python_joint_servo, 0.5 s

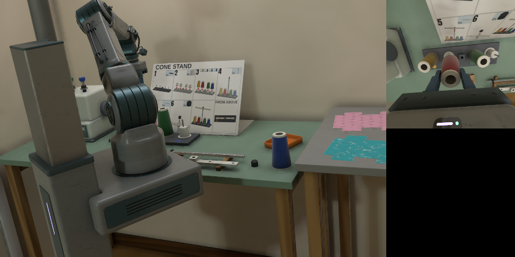R joints -81 49 -33 70 26 68 19, 339 565 196, 0 0 -100, 49 -87 1, 45. Torso joints 483. Base. Camera -426 -1098 595, 49 82 -30, 83 -55 -13
arm.servo_j([-1.422, 0.859, -0.575, 1.216, 0.452, 1.193, 0.327])
arm.gripper.move(0.045)
torso.move(0.483)
base.move(0.000, 0.000, 0.000)

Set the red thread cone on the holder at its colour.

arm.servo_j([-1.427, 0.874, -0.567, 1.211, 0.458, 1.179, 0.337])
arm.gripper.move(0.034)
